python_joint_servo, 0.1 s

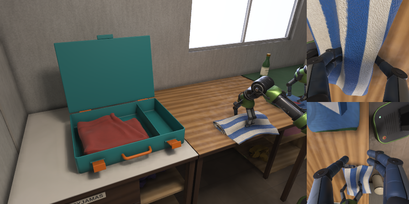R joints -40 7 132 -38 -106 -145, 428 -33 146, 8 -3 -100, -95 30 -9, 43, tips 0 -31 146, 12 30 147, -12 29 147. L joints 0 10 106 11 -79 164, 574 201 27, -1 0 -100, 95 -30 -1, 69, tips 0 43 146, 12 -43 147, -12 -43 147. Torso joints 555. Base. Camera 183 1156 620, 67 -58 -46, -65 -76 -1
right.servo_j([-0.690, 0.124, 2.303, -0.667, -1.853, -2.531])
right.gripper.move(0.043)
right.move_thumb(0.000, -0.031, 0.146)
right.move_index(0.012, 0.030, 0.147)
right.move_middle(-0.012, 0.029, 0.147)
left.servo_j([0.001, 0.181, 1.851, 0.197, -1.374, 2.860])
left.gripper.move(0.069)
left.move_thumb(0.000, 0.043, 0.146)
left.move_index(0.012, -0.043, 0.147)
left.move_middle(-0.012, -0.043, 0.147)
torso.move(0.555)
base.move(0.000, 0.000, 0.000)

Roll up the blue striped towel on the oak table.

left.servo_j([0.003, 0.181, 1.856, 0.201, -1.375, 2.861])
left.gripper.move(0.063)
left.move_thumb(0.000, 0.040, 0.146)
left.move_index(0.012, -0.040, 0.147)
left.move_middle(-0.012, -0.040, 0.147)
